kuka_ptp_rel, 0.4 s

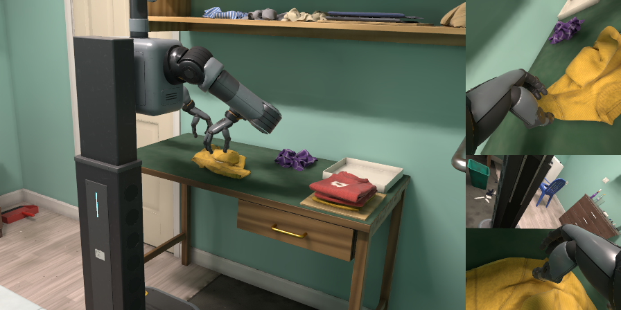R joints 28 48 -44 116 89 -88 -77, 389 -102 97, 1 -1 -100, -71 70 -1, 42, tips 17 17 124, 26 76 125, 6 76 124, -15 76 121. L joints 70 63 -104 111 29 -27 65, 551 103 97, 1 0 -100, -80 60 -1, 42, tips 17 -17 124, 26 -75 125, 6 -76 125, -15 -76 121. Torso joints 731. Base. Camera -1134 -1156 637, 80 52 -29, 55 -84 3

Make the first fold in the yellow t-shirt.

R: PTP_REL {A1 0.51, A2 0.69, A3 -0.08, A4 0.45, A5 0.82, A6 0.18, A7 0.29}
R: GRIP(42.4)
L: PTP_REL {A1 1.92, A2 0.38, A3 -1.58, A4 0.48, A5 0.29, A6 0.48, A7 0.87}
L: GRIP(41.6)
SET_torso({t1 -13.5})
